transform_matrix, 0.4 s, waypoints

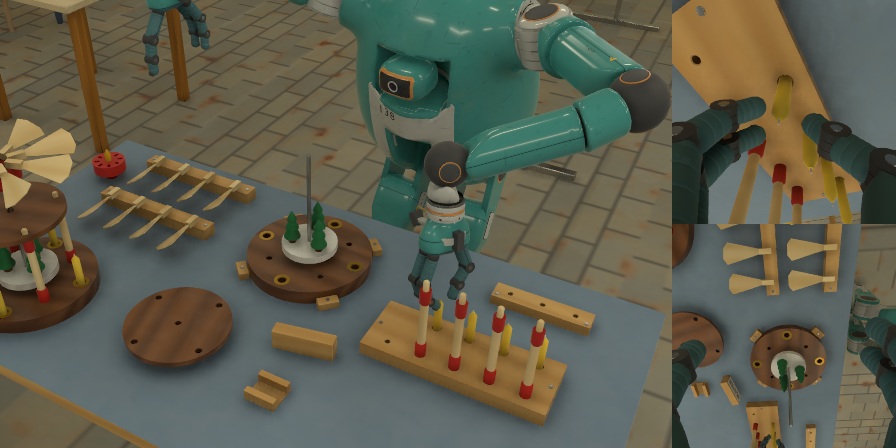R 471 -311 1140, -1 4 -100, -100 -4 0, 115, tips 0 -67 146, 12 65 146, -12 65 147. L 512 265 859, 13 11 -98, -88 46 -7, 26, tips 0 22 145, 12 -21 146, -12 -21 146. Base. Camera 1420 624 1709, -68 -43 -59, -53 85 0
right matrix: 0.045 -0.999 -0.007 0.471 -0.998 -0.045 0.039 -0.311 -0.039 0.005 -0.999 1.140; gripper: 0.115; thumb: 0.000 -0.067 0.146; index: 0.012 0.065 0.146; middle: -0.012 0.065 0.147
left matrix: -0.447 -0.884 0.135 0.512 -0.879 0.462 0.115 0.265 -0.164 -0.067 -0.984 0.859; gripper: 0.026; thumb: 0.000 0.022 0.145; index: 0.012 -0.021 0.146; middle: -0.012 -0.021 0.146
base: 0.000 0.000 0.000

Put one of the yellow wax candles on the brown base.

right matrix: 0.045 -0.999 -0.007 0.470 -0.998 -0.045 0.039 -0.310 -0.039 0.005 -0.999 1.140; gripper: 0.116; thumb: 0.000 -0.068 0.146; middle: -0.012 0.065 0.146
left matrix: -0.446 -0.884 0.136 0.512 -0.880 0.462 0.114 0.265 -0.164 -0.069 -0.984 0.835; index: 0.012 -0.020 0.146
base: 0.001 0.000 0.000
